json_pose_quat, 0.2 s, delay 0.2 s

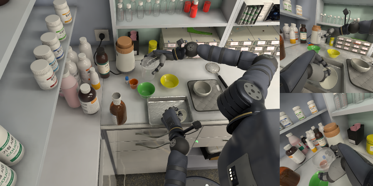R 308 -598 133, 67 52 -52, 61 -79 0, 65, tips 15 8 124, 21 87 126, 4 89 125, -12 87 121, -27 85 110. L 183 -383 60, -50 -62 -61, -60 75 -27, 0, tips 16 -40 124, 17 -53 124, 7 -45 63, -10 -43 56, -22 -42 51. Camera 403 120 884, -5 -60 -80, -100 6 1
{"right": {"position": [0.308, -0.598, 0.133], "rotation": [0.159, -0.826, -0.280, -0.462], "gripper": 0.065, "thumb": [0.015, 0.008, 0.124], "index": [0.021, 0.087, 0.126], "middle": [0.004, 0.089, 0.125], "ring": [-0.012, 0.087, 0.121], "little": [-0.027, 0.085, 0.110]}, "left": {"position": [0.183, -0.383, 0.060], "rotation": [0.361, 0.243, -0.863, 0.257], "gripper": 0.000, "thumb": [0.016, -0.040, 0.124], "index": [0.017, -0.053, 0.124], "middle": [0.007, -0.045, 0.063], "ring": [-0.010, -0.043, 0.056], "little": [-0.022, -0.042, 0.051]}}

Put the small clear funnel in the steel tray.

{"right": {"position": [0.304, -0.623, 0.088], "rotation": [0.143, -0.835, -0.255, -0.466], "gripper": 0.050, "thumb": [0.016, 0.040, 0.119], "index": [0.020, 0.068, 0.124], "middle": [0.005, 0.078, 0.124], "ring": [-0.012, 0.082, 0.122]}, "left": {"position": [0.183, -0.382, 0.049], "rotation": [0.361, 0.242, -0.863, 0.257], "thumb": [0.017, -0.043, 0.123], "index": [0.016, -0.050, 0.124], "middle": [0.007, -0.045, 0.065], "ring": [-0.010, -0.042, 0.058], "little": [-0.021, -0.041, 0.053]}}
